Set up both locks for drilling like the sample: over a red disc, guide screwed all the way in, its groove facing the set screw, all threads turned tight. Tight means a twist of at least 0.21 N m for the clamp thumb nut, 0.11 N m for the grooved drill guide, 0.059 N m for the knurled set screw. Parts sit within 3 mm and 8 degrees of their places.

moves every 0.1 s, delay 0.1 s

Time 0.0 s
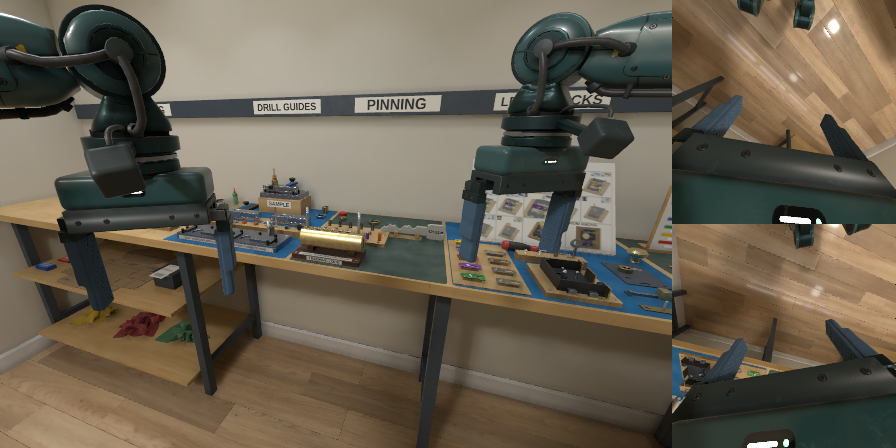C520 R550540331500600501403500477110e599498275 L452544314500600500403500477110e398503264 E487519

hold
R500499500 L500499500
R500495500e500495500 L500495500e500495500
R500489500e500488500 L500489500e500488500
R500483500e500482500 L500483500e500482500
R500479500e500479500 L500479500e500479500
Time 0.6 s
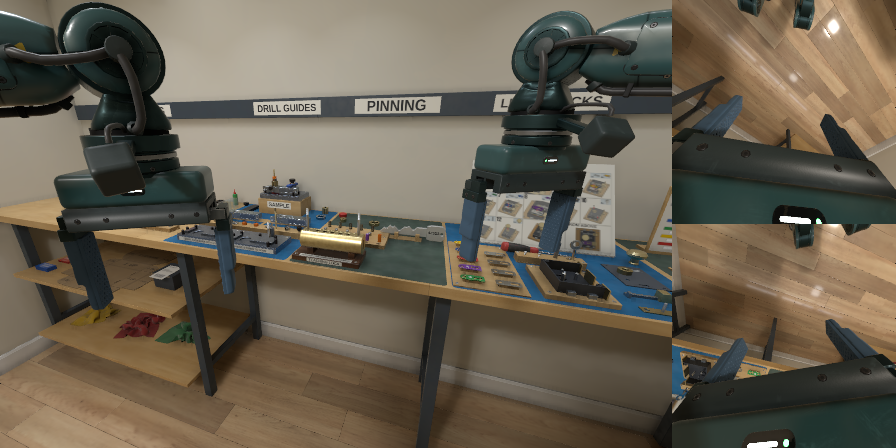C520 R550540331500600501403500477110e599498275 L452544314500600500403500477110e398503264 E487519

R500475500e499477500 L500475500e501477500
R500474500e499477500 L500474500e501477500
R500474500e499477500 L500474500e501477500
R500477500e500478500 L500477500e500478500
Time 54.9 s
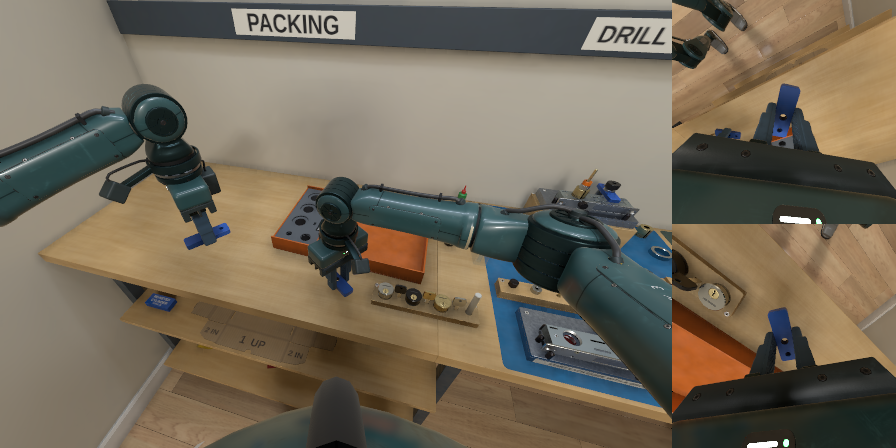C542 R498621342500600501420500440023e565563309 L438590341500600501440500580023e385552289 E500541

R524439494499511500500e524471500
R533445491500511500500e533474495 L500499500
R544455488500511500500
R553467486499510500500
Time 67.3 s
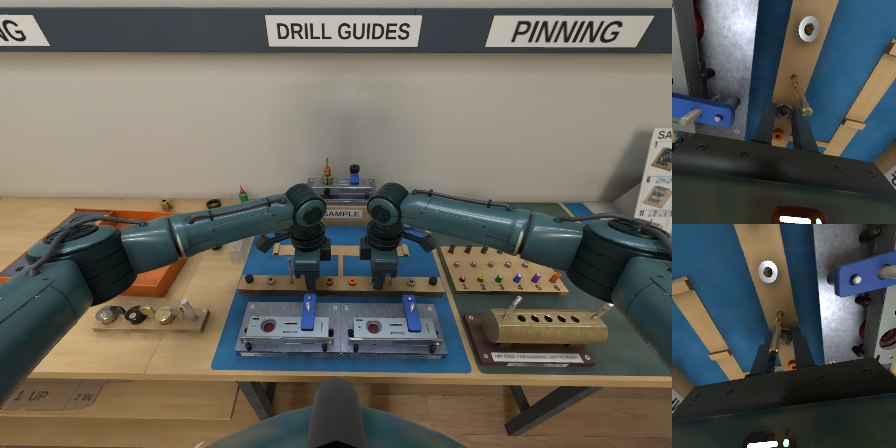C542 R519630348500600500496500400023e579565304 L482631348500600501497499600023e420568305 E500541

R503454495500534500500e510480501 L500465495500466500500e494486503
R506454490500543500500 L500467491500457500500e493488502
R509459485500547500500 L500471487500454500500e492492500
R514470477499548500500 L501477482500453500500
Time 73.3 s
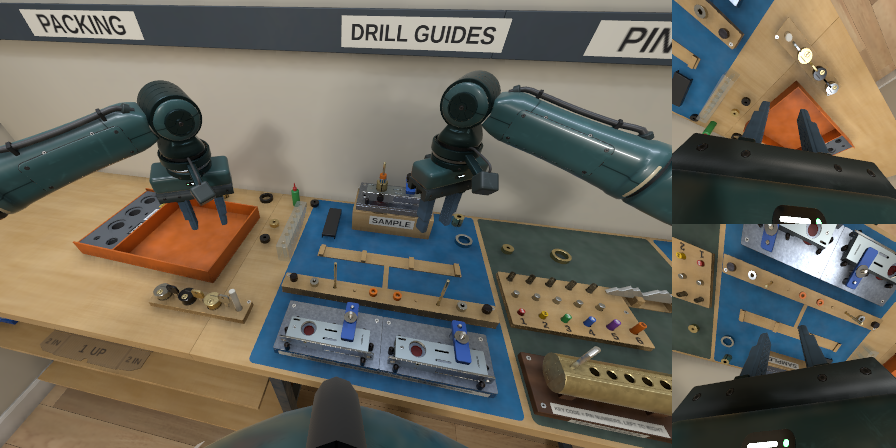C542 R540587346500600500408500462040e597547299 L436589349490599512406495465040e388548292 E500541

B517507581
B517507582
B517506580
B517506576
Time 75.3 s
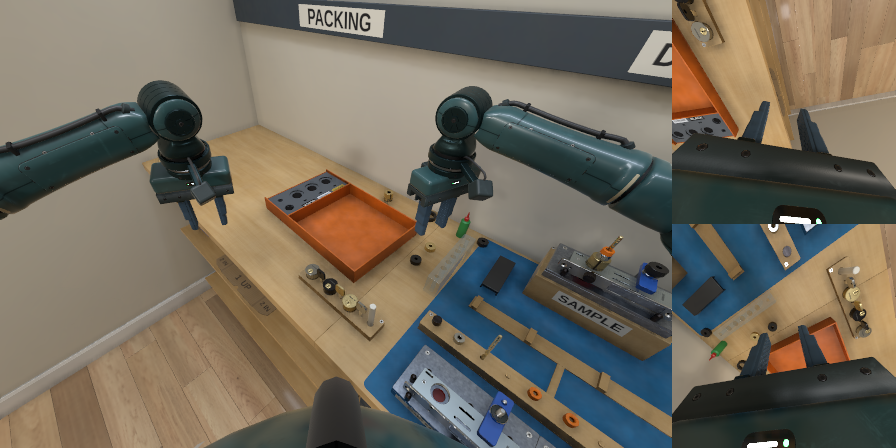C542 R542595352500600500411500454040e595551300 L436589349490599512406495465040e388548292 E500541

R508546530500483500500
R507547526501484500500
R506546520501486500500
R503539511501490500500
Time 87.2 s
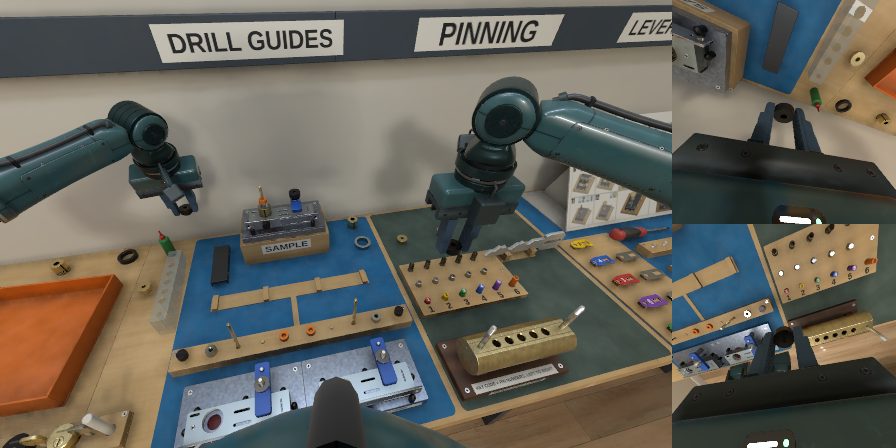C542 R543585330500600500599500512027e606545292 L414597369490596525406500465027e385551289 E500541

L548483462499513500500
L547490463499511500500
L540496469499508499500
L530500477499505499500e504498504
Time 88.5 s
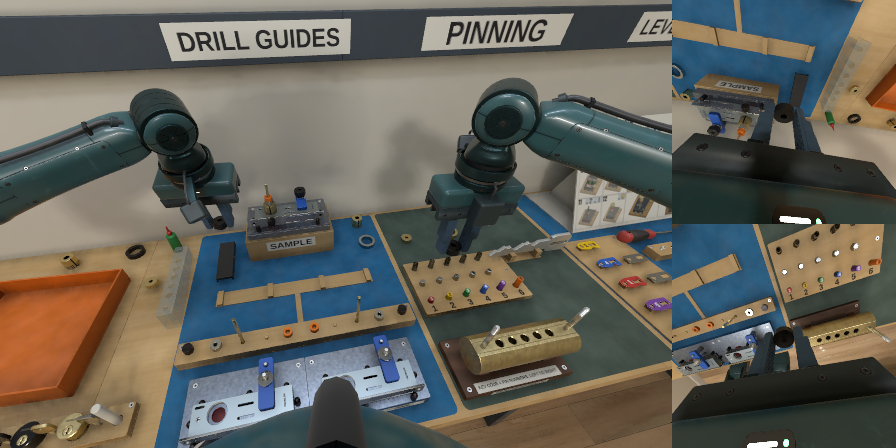C542 R543585329500600500599500512027e606545291 L442589348497597525401500487027e385549288 E500541

B462494558
R501500500 B467495551
B477496535
B490498516
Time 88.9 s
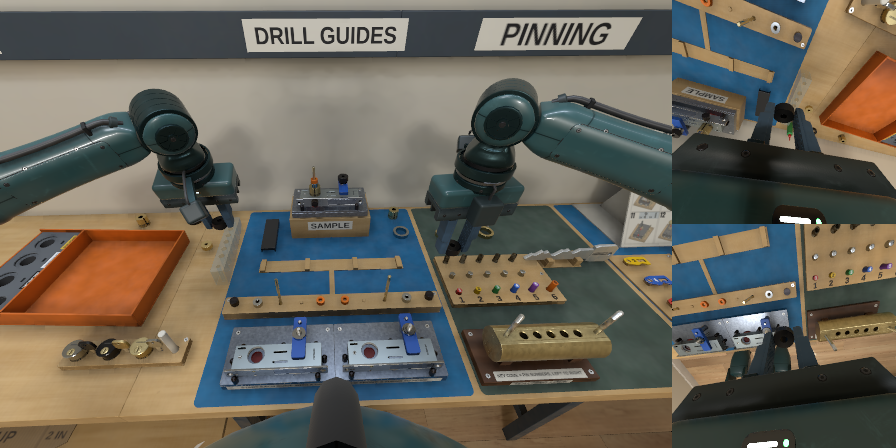C542 R543585330500600501599500512027e607545292 L442588348497597526401500487027e385549290 E500541

hold
hold
hold
hold
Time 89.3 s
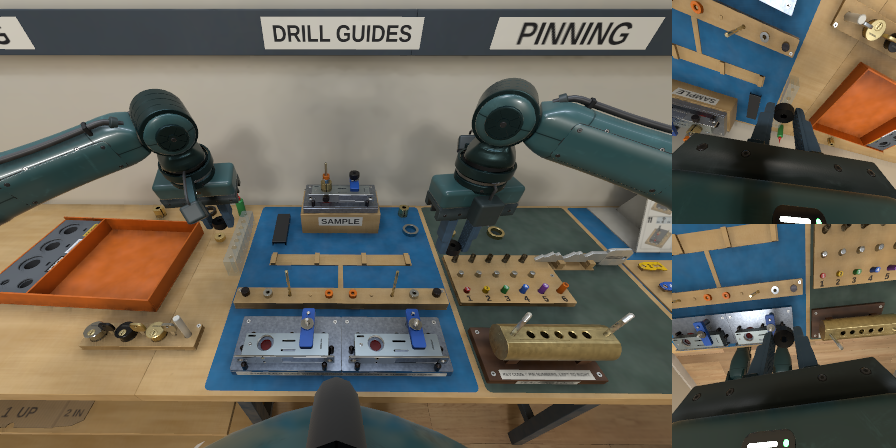C542 R543585329500600501599500512027e606545291 L442589348497597525401500487027e385549289 E500541

hold
hold
hold
hold
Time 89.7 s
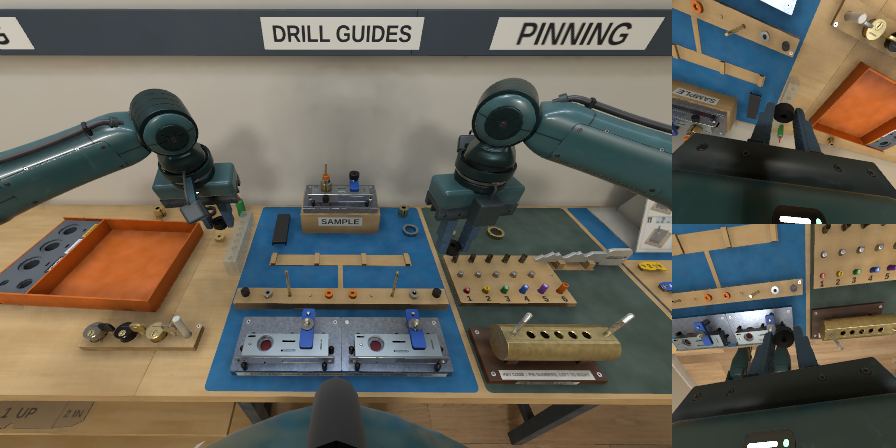C542 R543585330500600501599500512027e607545291 L442589348497597526401500487027e385549289 E500541

R494509493500492500500 L513505489500504500500
R488520486500482500500 L528511478500508500500
R484529480500471500500 L541516469501513500500
R483533478500463500500 L547518464501517499500
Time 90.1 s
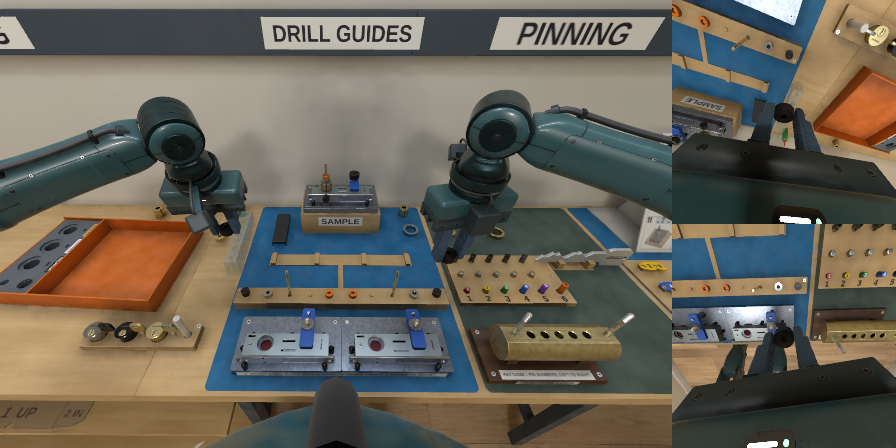C542 R541589327500600501597500524027e606547292 L447591344498597526400500492027e386550290 E500541

R483538479500460500500 L550520460501520499500
R485538482500463501500 L550521460501521500500
R490533487500472501500 L550524461501520500500e524512516
R495525493500483500500 L546527465502518499500
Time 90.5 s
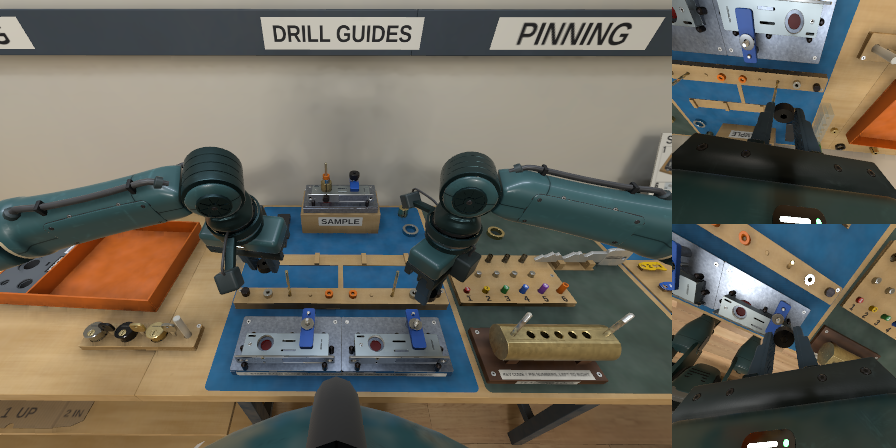C542 R534604318500600501571500571027e605554292 L468599328505596527402500519027e393556295 E500541

R498515498500493500500 L533528474501513499500
R499507500 L519525485501508499500
R500502500500500500500 L508517494
L502508498500501500500
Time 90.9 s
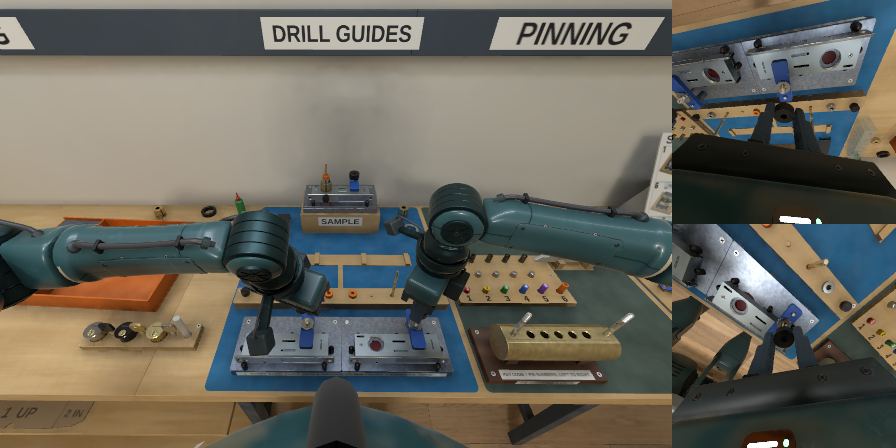C542 R533612317499600501559500581027e604557292 L482610317511595528407500538027e401562299 E500541

hold
L500501500
hold
hold
R501506500 L500506501
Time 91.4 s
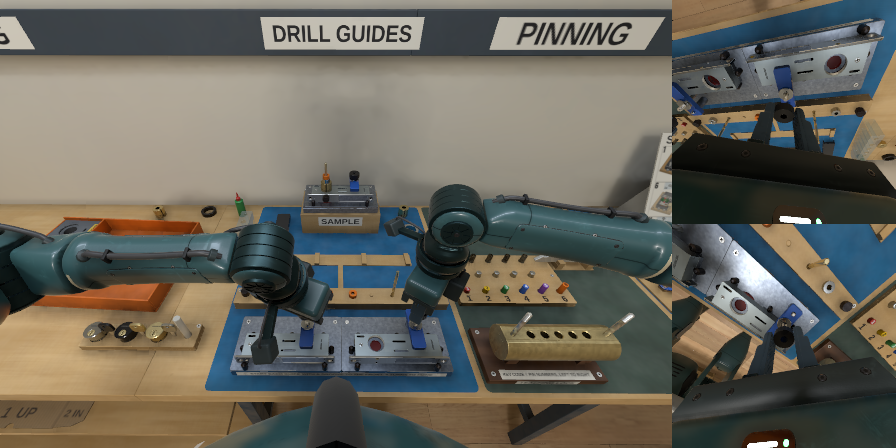C542 R533612317499600501559500581027e604558292 L483612317512595527408500539027e401564299 E500541

R501512500 L500511501
R501513500 L500513501
R500511500 L500510500
R500509500 L500509500
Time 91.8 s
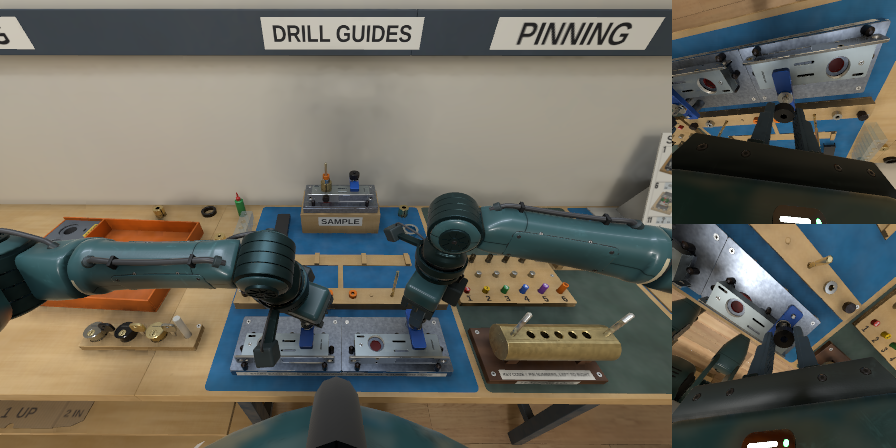C542 R533615317499600501559500581027e604559291 L483616317511595527408500539027e401565298 E500541

R500508500 L500508500
R500505500
hold
hold
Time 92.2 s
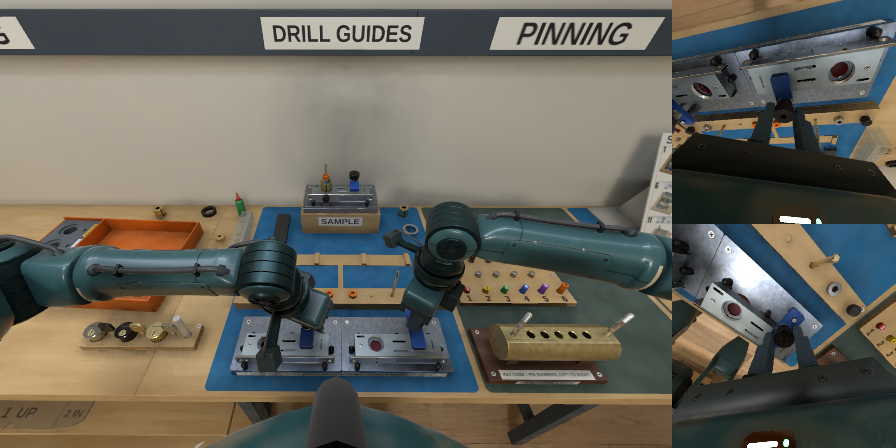C542 R533618317499600501559500581027e604560291 L483619317512595528408500539027e402567298 E500541

L500501499500500500510
L500501499500500500509
hold
L500499501
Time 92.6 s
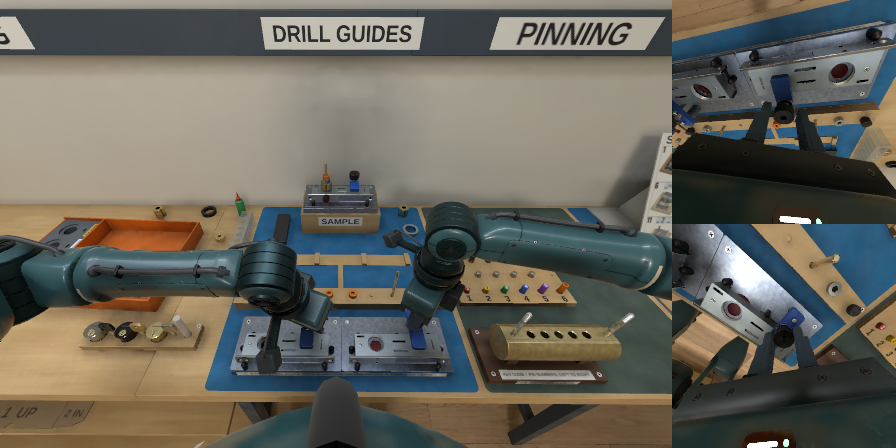C542 R533618317499600501559500581027e604560291 L483619317512595528408500539037e402567298 E500541

L500499501497491498500
L500500501493474495500
L500501500489461494500e507510500
L500500500488456494500
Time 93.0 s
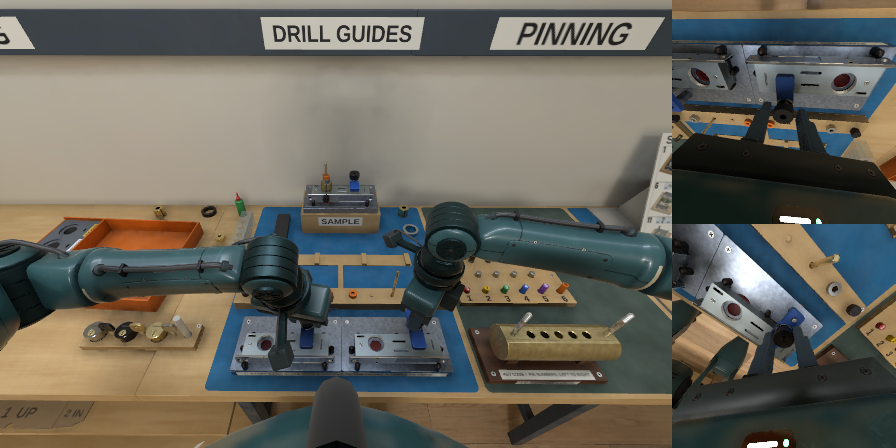C542 R533618317499600501559500581027e604560291 L483619317510597524401506516036e402569297 E500541

L500499500489455495500
L500500500490456496500
L500500500490455497500e509510500
L500500500491455498500
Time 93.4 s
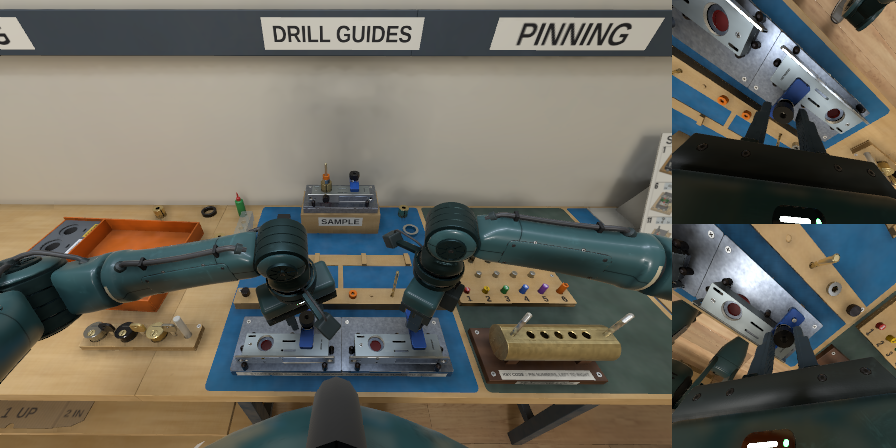C542 R533618317499600501559500581027e604561291 L483619317505599512413511452036e406574297 E500541

L500500501492455500500
L500500500492455501500
L500500500493465501500
L501500500497482501500
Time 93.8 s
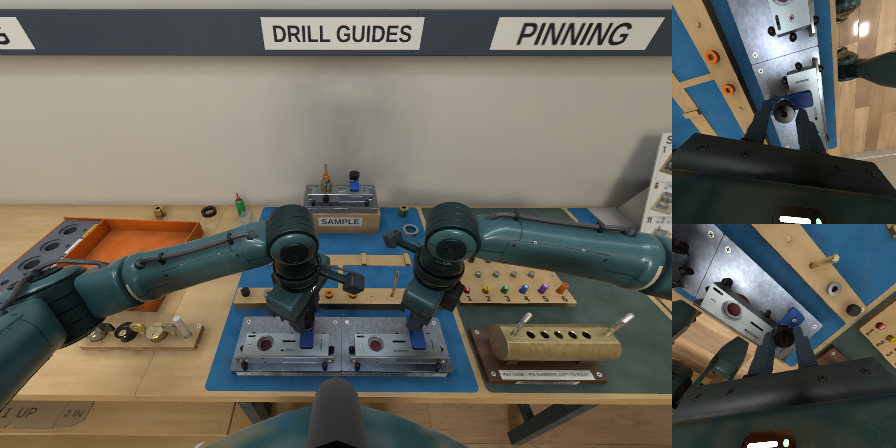C542 R533618317499600501559500581027e604561291 L483619317501600502460502409036e410578297 E500541

hold
L500500500
hold
R500501500499513500500 L500500500500514500481e497493503
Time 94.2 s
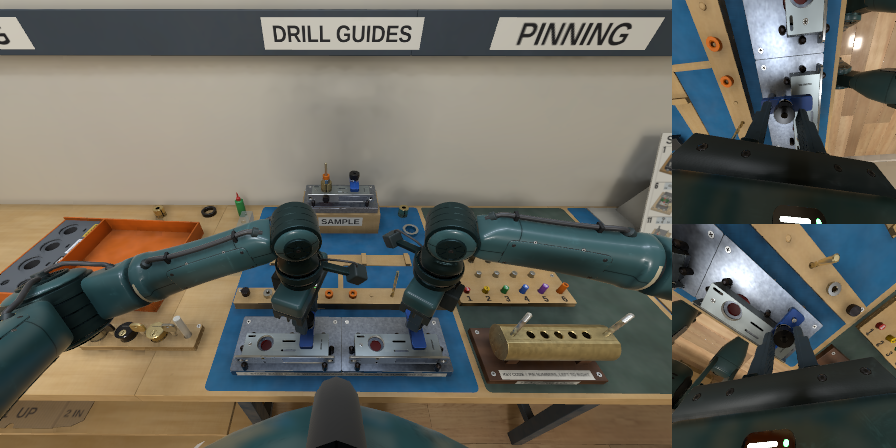C542 R533618317499600501559500581027e604561291 L483619317500600501468500405036e412579297 E500541

R500501500499537500500e500501500 L500500500500537500500
R500500499499555500500 L500500500500555500500
R500500499499561500500 L500500500500561500500
R500500499499562500500 L500500499500561500500
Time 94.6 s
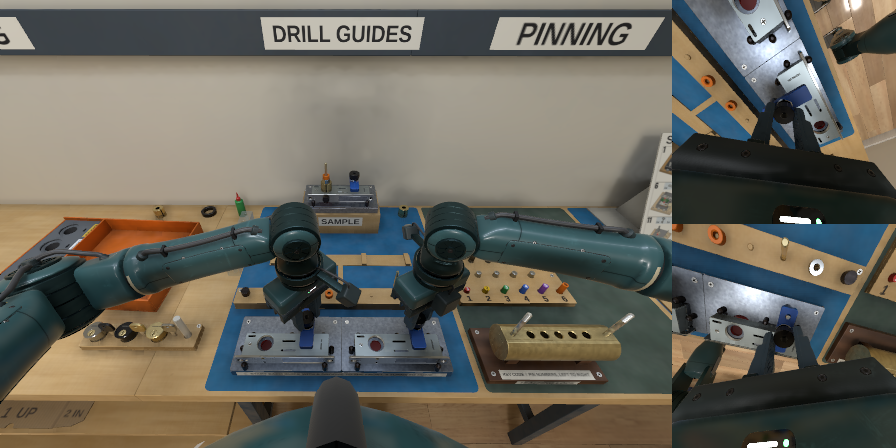C542 R533618317500600501593500537027e604561291 L483619317500600501422501437027e411575299 E500541

R499500499499563500500 L500500499500562500500
R499500499500562500500 L500500499500562501500
R499500499500561501500 L500500499500562500500
R499500499500562501500e500506498 L500500499500562500500e497486504
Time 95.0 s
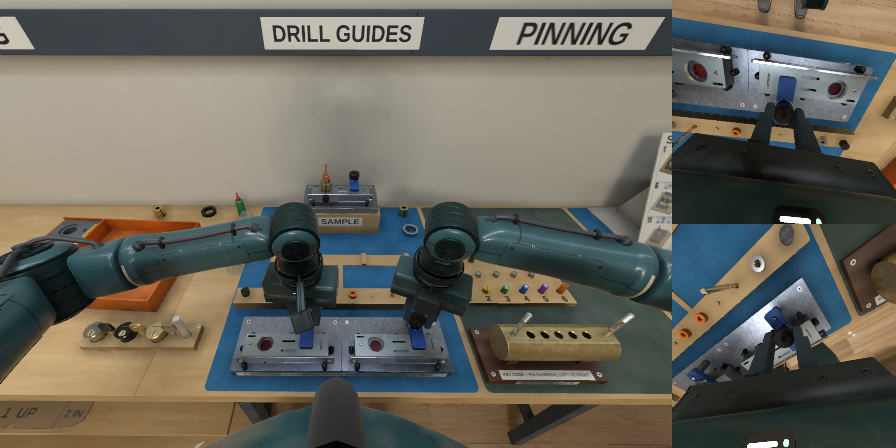C542 R533618317500600501587500451027e603565290 L483619317500600501402500520027e410571300 E500541

R499500499499563500500 L500500499500562501500
R499500499499562500500 L500500499500562501500
R499500499500562500500 L499500499500562500500
R499500499500561500500 L499500499500562500500
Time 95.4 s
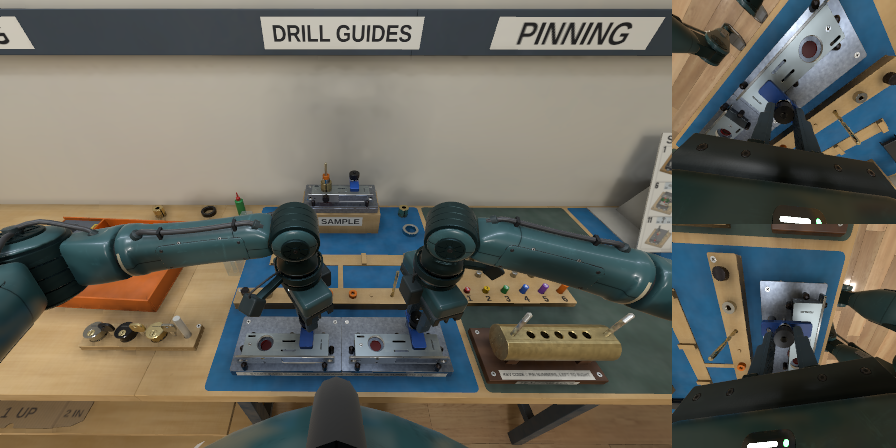C542 R533618317500600501516501401027e603568289 L483619317500600500455500589027e409566302 E500541

R499500499499562501500 L499500499500562501500
R499500499499562501500 L499500499500562501500e501488504
R499500499499562500500e498507498 L499500499500562500500
R499500499499563500500 L499500499500563500500
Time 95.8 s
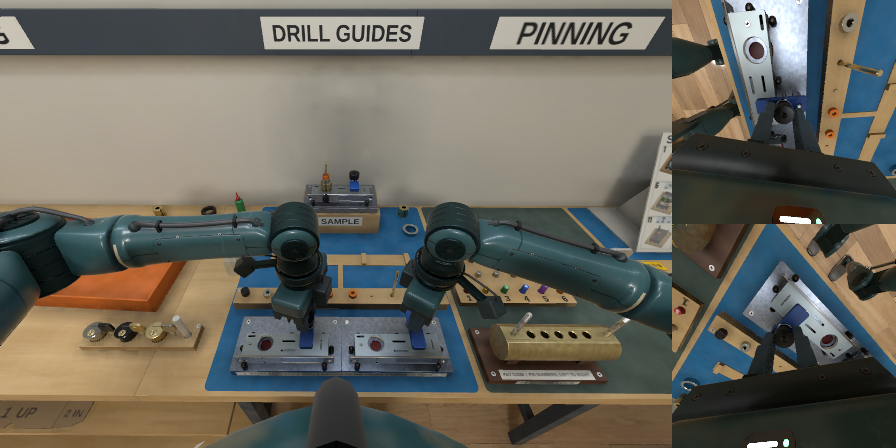C542 R533618317499600501433500425027e602572288 L483619317500600500540500591027e409562303 E500541

R499500499499562500500 L499500499500562500500
R499500500499562500500 L499500499500562500500
R499500500500562500500 L499500499501562500500
R499500500500562500500 L499500499500562500500e500491502
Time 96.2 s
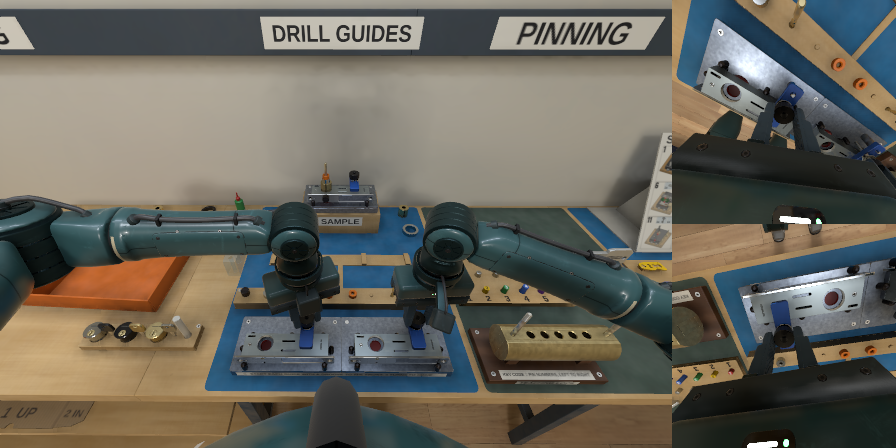C542 R533619317500600500400500505027e601576287 L483619317500600500597500526027e409558304 E500541

R499500500500562500500e499503499 L499500499500562500500
R499500499500562500500e501499500 L499501499500562500500
R499500499500563500500 L499501499500563500500
R499500499500549500500 L499501499500549500500
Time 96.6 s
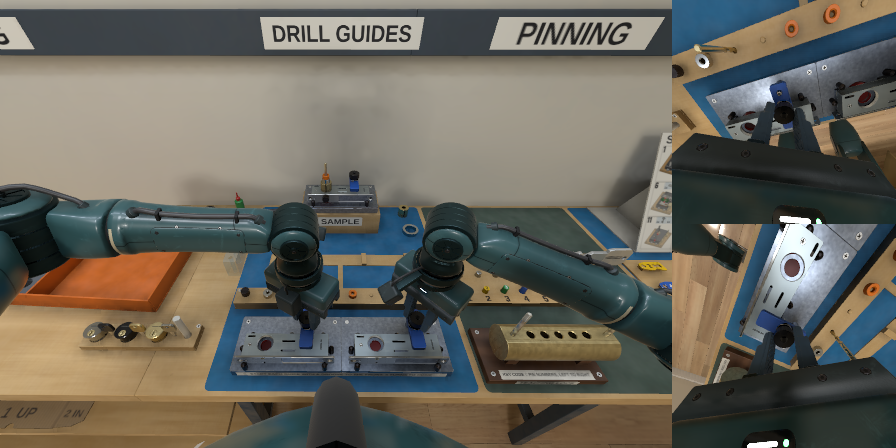C542 R533619317500600501441499581027e600578286 L483619317500600500581500441027e409555305 E500541

R499500499500525500500 L499500499500525500500
hold
hold
R500500499500475500510 L499500499500475500510
